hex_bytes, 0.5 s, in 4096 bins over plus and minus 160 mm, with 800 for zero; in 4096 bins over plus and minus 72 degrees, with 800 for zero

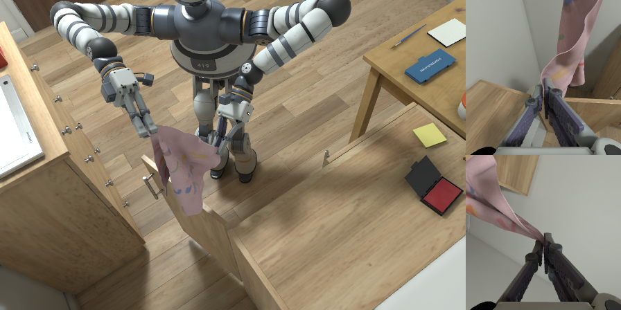R -267 673 503, 48 31 -82, 47 -88 -6, 1. L -123 864 564, -43 45 -78, -83 15 54, 1. Camera 1866, -8 84 53, 100 10 0

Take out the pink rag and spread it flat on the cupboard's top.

B1682E90385E7AF9D0FE473745E41A9047219AEFFD
